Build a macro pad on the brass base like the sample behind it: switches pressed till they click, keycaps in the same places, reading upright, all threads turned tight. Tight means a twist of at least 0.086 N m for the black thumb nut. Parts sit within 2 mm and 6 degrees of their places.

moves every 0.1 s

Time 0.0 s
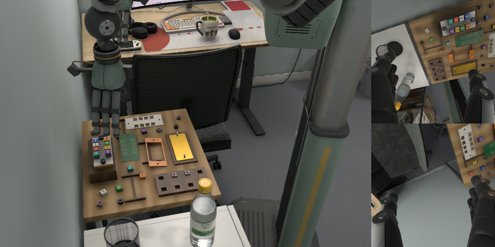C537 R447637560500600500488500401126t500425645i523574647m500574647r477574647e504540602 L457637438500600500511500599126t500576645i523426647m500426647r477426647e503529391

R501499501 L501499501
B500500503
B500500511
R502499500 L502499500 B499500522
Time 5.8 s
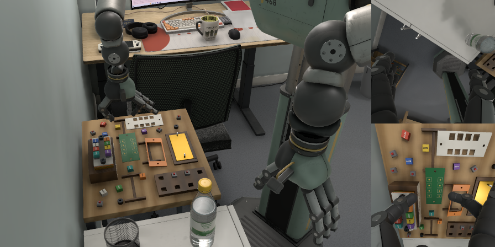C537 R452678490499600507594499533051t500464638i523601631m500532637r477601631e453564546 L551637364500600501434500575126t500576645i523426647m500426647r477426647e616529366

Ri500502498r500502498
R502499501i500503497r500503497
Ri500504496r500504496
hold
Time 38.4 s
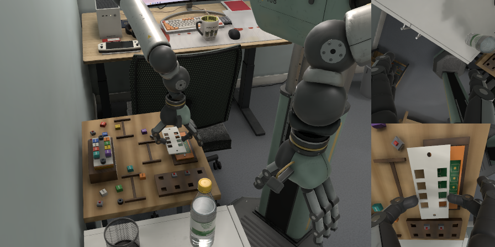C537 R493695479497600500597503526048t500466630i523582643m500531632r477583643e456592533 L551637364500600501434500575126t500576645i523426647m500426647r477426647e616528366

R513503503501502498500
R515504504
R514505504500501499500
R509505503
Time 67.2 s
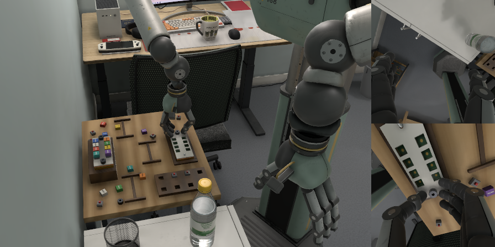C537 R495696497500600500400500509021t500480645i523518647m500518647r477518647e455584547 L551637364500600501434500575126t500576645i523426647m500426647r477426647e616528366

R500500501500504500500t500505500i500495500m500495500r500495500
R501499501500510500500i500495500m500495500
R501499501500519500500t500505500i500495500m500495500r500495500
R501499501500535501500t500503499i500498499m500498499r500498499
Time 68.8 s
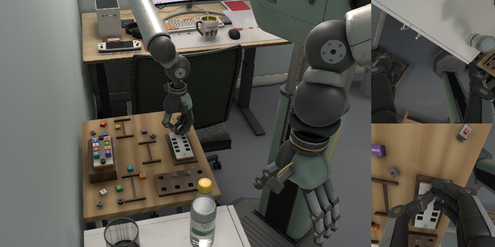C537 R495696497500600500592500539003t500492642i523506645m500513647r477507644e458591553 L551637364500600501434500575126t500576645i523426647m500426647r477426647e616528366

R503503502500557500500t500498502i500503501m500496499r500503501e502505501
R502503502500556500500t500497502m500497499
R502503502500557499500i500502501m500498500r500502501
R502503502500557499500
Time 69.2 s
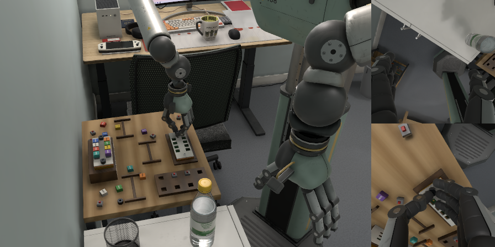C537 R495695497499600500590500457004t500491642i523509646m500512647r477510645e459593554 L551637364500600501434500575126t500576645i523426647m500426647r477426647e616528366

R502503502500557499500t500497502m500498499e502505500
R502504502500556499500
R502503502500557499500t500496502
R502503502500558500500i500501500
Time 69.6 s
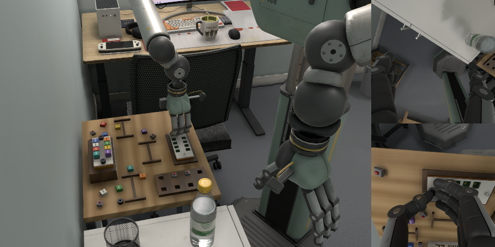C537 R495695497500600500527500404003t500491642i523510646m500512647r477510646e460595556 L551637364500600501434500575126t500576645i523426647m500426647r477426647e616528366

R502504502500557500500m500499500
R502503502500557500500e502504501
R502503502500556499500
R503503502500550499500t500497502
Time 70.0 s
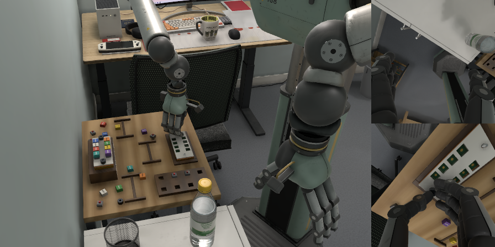C537 R495695497500600500445500416003t500491642i523511646m500512647r477510646e461597557 L551637364500600501434500575126t500576645i523426647m500426647r477426647e616528366

R503503502500540500500m500498499
R503503501500524500500
Rt500496502
hold
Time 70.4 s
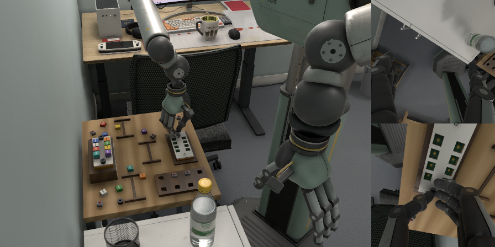C537 R495695497500600500418500443003t500492642i523511646m500512647r477510646e462598558 L551637364500600501434500575126t500576645i523426647m500426647r477426647e616528366

hold
R502503501500498500500t500495503m500499500r500501501
R502503501500496500500t500492503i500504501m500502500r500504501
R502503501500489500500t500489503i500507501m500505500r500507501
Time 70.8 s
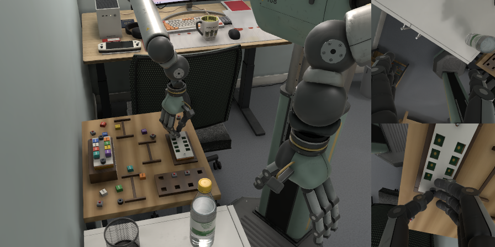C537 R495695497500600500420500440004t500491642i523512646m500513647r477512647e462598557 L551637364500600501434500575126t500576645i523426647m500426647r477426647e616528366

R503503501500480500500t500488503i500507501m500506500r500507500
R503502501500465500500t500487503i500505500e497496496
R503501502500450499500t500486504
R501500501500444500500m500501500
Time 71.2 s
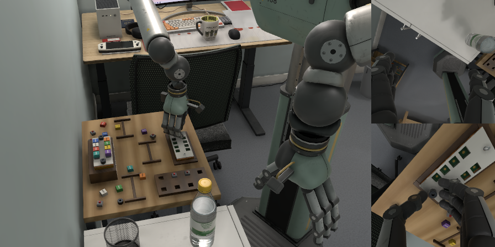C537 R495696497500600500467500406021t500479645i523518647m500518647r477518647e461596556 L551637364500600501434500575126t500576645i523426647m500426647r477426647e616528366

R501499501500442500500t500498501
R501499500500443500500t500501500
R501499500500443500500t500502499e496495495
R501500501500443500500
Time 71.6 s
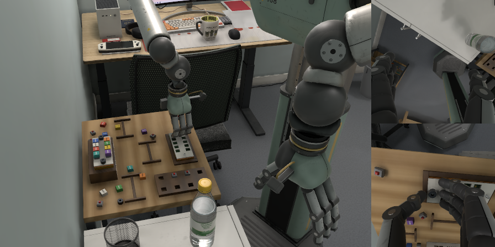C537 R495696497500600500549500413022t500479645i523518647m500518647r477518647e460595555 L551637364500600501434500575126t500576645i523426647m500426647r477426647e616528366

R501500501500443499500
R501499501500443499500
R501499501500444500500e496494494
R501500501500443500500
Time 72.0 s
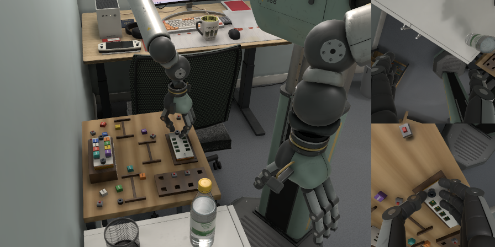C537 R496696497500600500598500479021t500480645i523518647m500518647r477518647e459593554 L551637364500600501434500575126t500576645i523426647m500426647r477426647e616528366

R501500501500443500500
R500500501500443500500
R500499501500443500500e497494495
R500499501500444500500
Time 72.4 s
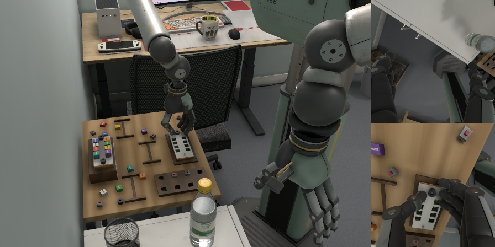C537 R495696497500600500580500560021t500480645i523518647m500518647r477518647e458591552 L551637364500600501434500575126t500576645i523426647m500426647r477426647e616528366

R501499501500443500500
R501500501500443500500
R500500501500443500500e497493495
R500499501500443500500
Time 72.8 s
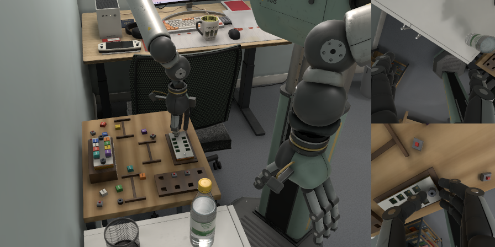C537 R495696498500600500508500600021t500480645i523518647m500518647r477518647e457589551 L551637364500600501434500575126t500576645i523426647m500426647r477426647e616528366

R500499500500443500500
R500500500500443500500
R500499501500443500500
R500499501500443500500e497493493
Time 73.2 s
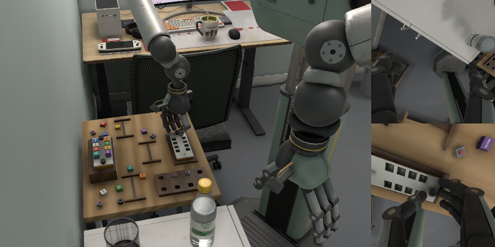C537 R495696497500600500430500571021t500480645i523518647m500518647r477518647e456587549 L551637364500600501434500575126t500576645i523426647m500426647r477426647e616528366

R500500500500444500500
R500500500500450500500
R501501500500459499500
R501501501500476499500
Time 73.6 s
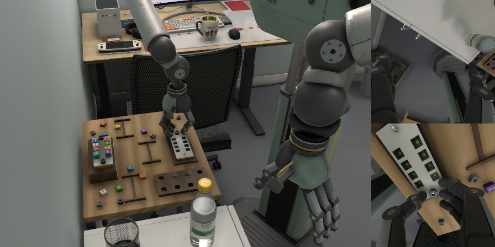C537 R495696497501600500401501512021t500480645i523518647m500518647r477518647e455585547 L551637364500600501434500575126t500576645i523426647m500426647r477426647e616528366

R500500501500492500500
hold
hold
R501499500500502500500t500501500i500498500m500498500r500498500
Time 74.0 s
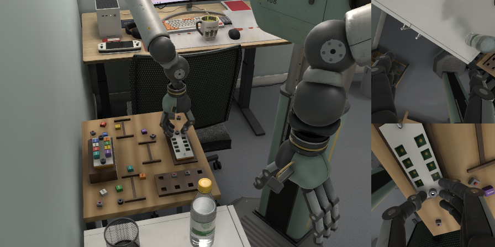C537 R495696497500600500400500509021t500480645i523518647m500518647r477518647e455584547 L551637364500600501434500575126t500576645i523426647m500426647r477426647e616528366

R501499500500504500500t500504500i500495500m500495500r500495500
R501500501500510500500i500495500m500495500
R501500501500519501500t500504500i500495500m500495500r500495500
R501499501500535501500t500502500i500499500m500499500r500499500e500502501
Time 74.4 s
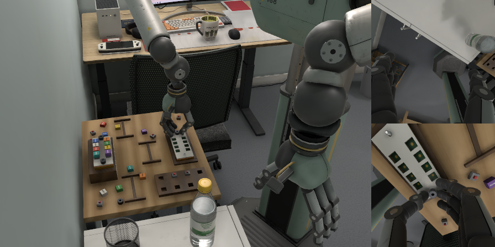C537 R495696497500600500405500531013t500483645i523513647m500514647r477513647e455585547 L551637364500600501434500575126t500576645i523426647m500426647r477426647e616528366

R502499501500549500500t500506498i500497499m500497499r500497499
R501500501500555500500t500513494i500493497m500492496r500494497
R501500501500557500500t500518491i500491496m500488495r500491496
R501500502500557500500t500515493r500493497e502504504
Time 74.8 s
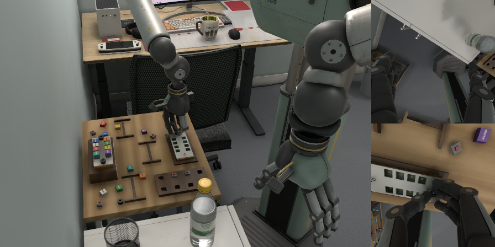C537 R495696497500600500458500591007t500489642i523506644m500514647r477507644e456588549 L551637364500600501434500575126t500576645i523426647m500426647r477426647e616528366

R501500502500557501500i500495498m500487495r500495498
R501501502500557501500t500508497i500498500m500489496r500498500
R502501502500557500500
R502501502500557500500t500506498i500500501m500490497r500500501e502505502
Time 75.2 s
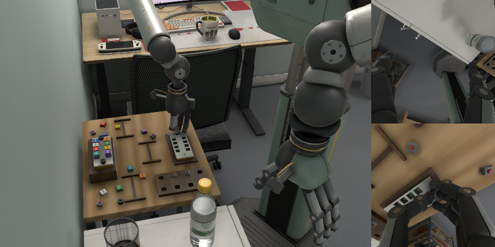C537 R495696497500600500541500591003t500493641i523504643m500513646r477504643e458590552 L551637364500600501434500575126t500576645i523426647m500426647r477426647e616528366

R502501502500557500500t500505499i500501501m500491497r500501501
R502502502500557500500t500503500i500502501m500492498
R502502502500557500500t500502500m500493498r500502501
R502502501500557500500t500500501i500503501m500494498r500503501e501505500
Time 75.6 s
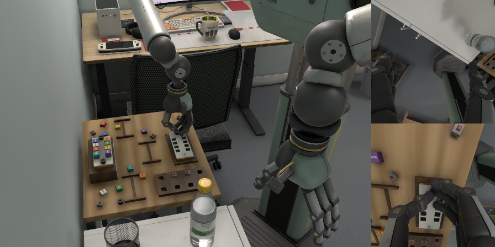C537 R495696497499600500596501530002t500492642i523505644m500512647r477505644e459592553 L551637364500600501434500575126t500576645i523426647m500426647r477426647e616528366

R502502501500557499500t500499501m500496499
R502502501500557499500t500498501i500503501m500497499r500503501
R502503501500557500500t500497501i500503501r500503501
R502503501500557500500t500497502e502505500
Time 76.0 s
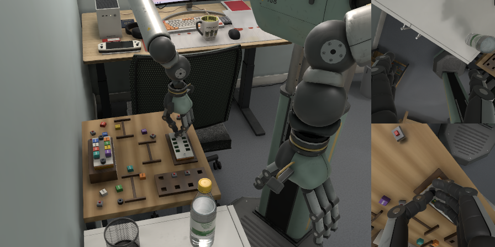C537 R495696497499600500585501447003t500491642i523508645m500512646r477508645e460594554 L551637364500600501434500575126t500576645i523426647m500426647r477426647e616528366

R502503501500557499500i500502501r500502501
R501503502500557499500t500499501i500500501r500500501
R501503502500558500500t500500501i500499500m500497499r500499500
R502503502500557500500t500499501e502505501
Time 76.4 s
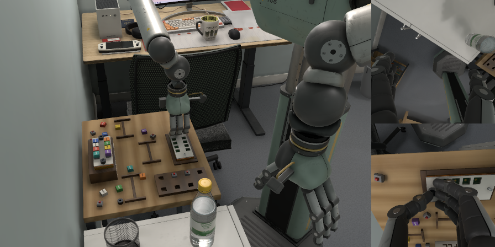C537 R495696497499600500516500401002t500491642i523509646m500511646r477509646e461596556 L551637364500600501434500575126t500576645i523426647m500426647r477426647e616528366

R502503502500556500500t500498502m500498500
R502503502500557499500t500497502i500501500r500501500
R502503502499556500500t500496502
R503503501500550500500m500498500
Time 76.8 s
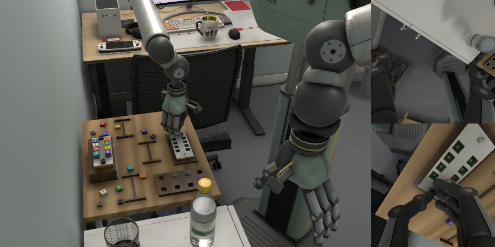C537 R495696497500600500438500422002t500491642i523509646m500512647r477509646e462597557 L551637364500600501434500575126t500576645i523426647m500426647r477426647e616528366

R503503501500540500500e500502500
R503503501500524500500t500495503r500501501
Ri500501501
Rm500498499
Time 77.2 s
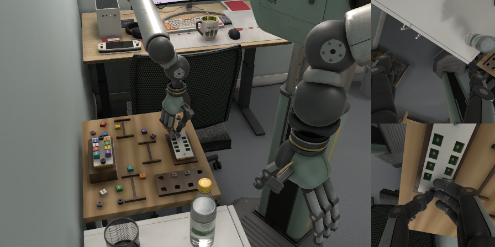C537 R495696497500600500418500443003t500492642i523510646m500512647r477511647e462597557 L551637364500600501434500575126t500576645i523426647m500426647r477426647e616528366

hold
hold
R503503501500498499500t500493503i500502500m500501500r500502500
R503503501500496499500t500490503i500505500m500504500r500505500
R503503501500489500500t500489503i500507500m500506500r500507500
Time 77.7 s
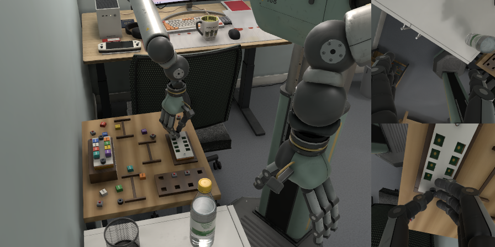C537 R495696497500600500420500440005t500491642i523513647m500514647r477513647e462597557 L551637364500600501434500575126t500576645i523426647m500426647r477426647e616528366

R503502501500480500500t500488503i500506500
R503501501500465500500t500486504
R502501501500450500500t500486504
R501499500499444499500t500494501
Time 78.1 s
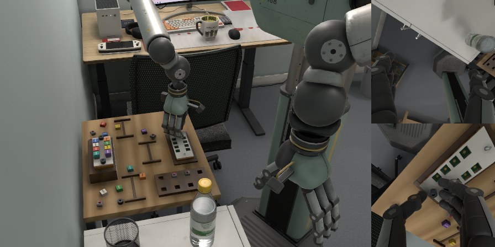C537 R495696497500600500466500406022t500478646i523518647m500518647r477518647e462597557 L551637364500600501434500575126t500576645i523426647m500426647r477426647e616528366

R501499500500443499500t500500499e496494496
R501499501500442500500t500502499
R501499500500443500500
R501500501500444500500t500502500
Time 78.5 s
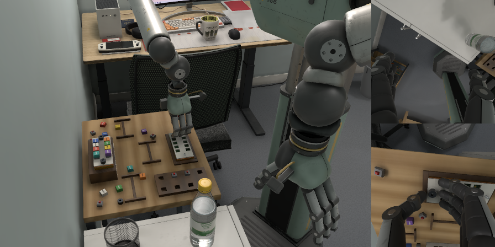C537 R496696497500600500549500413021t500479645i523518647m500518647r477518647e460595555 L551637364500600501434500575126t500576645i523426647m500426647r477426647e616528366

R501500501500444500500e497495495
R501499501500443500500t500501500
R501499501500443500500
R501500501500444500500
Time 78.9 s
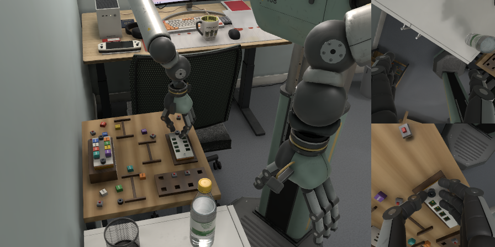C537 R496696497500600500598500479020t500480645i523518647m500518647r477518647e459594554 L551637364500600501434500575126t500576645i523426647m500426647r477426647e616528366

R500500501500443500500e496494495
R500500501500443500500
R500499501500443500500
R501499501500443500500
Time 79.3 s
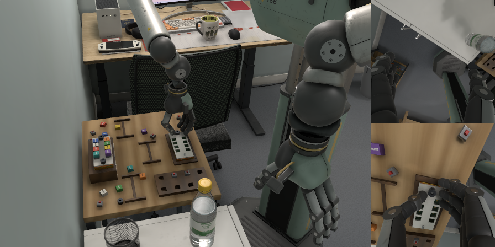C537 R495696497500600500580500560020t500480645i523518647m500518647r477518647e458591553 L551637364500600501434500575126t500576645i523426647m500426647r477426647e616528366

R501499501500443500500e497494496
R500499501500443500500
R500500501500443500500
R500500501501443500500
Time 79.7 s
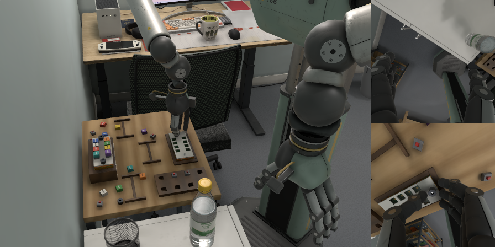C537 R495696497500600500508500600020t500480645i523518647m500518647r477518647e457589552 L551637364500600501434500575126t500576645i523426647m500426647r477426647e616528366

R500499501500443500500e497493493
R500499501500443500500
R500499500500443500500
R501500500500443500500
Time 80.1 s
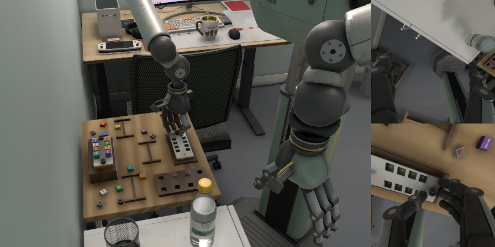C537 R495696497500600500430500571020t500480645i523518647m500518647r477518647e456587549 L551637364500600501434500575126t500576645i523426647m500426647r477426647e616528366

R500500500500444500500
R500500500500450500500e498494492
R501501501500459500500
R501501500500476500500
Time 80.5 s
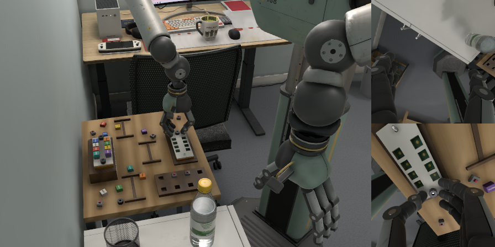C537 R495696497500600500401500512020t500480645i523518647m500518647r477518647e455585547 L551637364500600501434500575126t500576645i523426647m500426647r477426647e616528366

hold
hold
hold
R500499501500502500500t500503500i500496500m500496500r500496500
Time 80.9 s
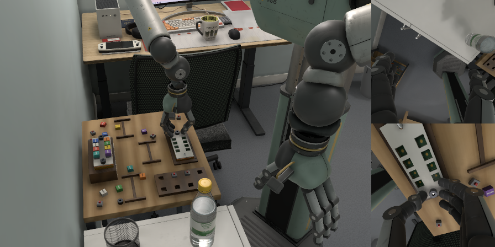C537 R495696497500600500400500509020t500480645i523518647m500518647r477518647e455585547 L551637364500600501434500575126t500576645i523426647m500426647r477426647e616528366

R500499501500504500500t500505500i500495500m500494500r500495500
R501500501500510500500i500495500r500495500
R501500501500519500500t500503499i500498499m500498499r500498499
R501499501500535500500t500509497i500495498m500495498r500495498
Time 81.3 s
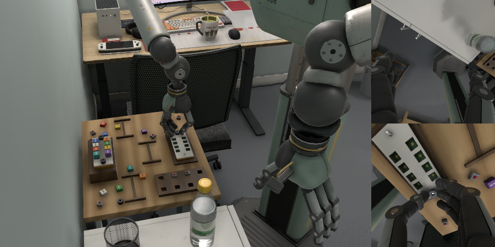C537 R495696497500600500405500531012t500484645i523513646m500514647r477513646e455585548 L551637364500600501434500575126t500576645i523426647m500426647r477426647e616528366

R501499501500549500500t500514493i500493497m500491496r500493497
R501499501500555500500t500514493r500493497
R501500502500557500500t500512494i500495498m500489496r500495498e502504504
R501500502500558500500t500505499i500498500r500499500
